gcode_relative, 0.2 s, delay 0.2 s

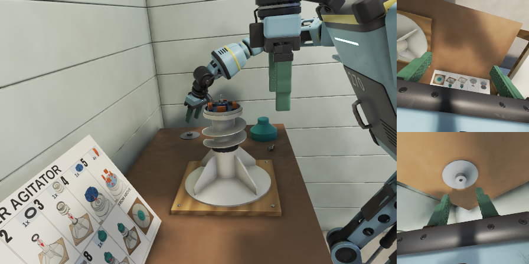R 639 -484 96, 35 -22 -91, 53 85 0, 48. L 341 265 380, 0 0 -100, 0 100 0, 110. Base. Camera 394 762 507, 17 -92 -36, -99 -14 -9

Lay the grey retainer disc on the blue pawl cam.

T1 G91 G1 X2.9 Y-2.5 Z-11.2 A-0.3 B-0.3 C1.1 S48.0
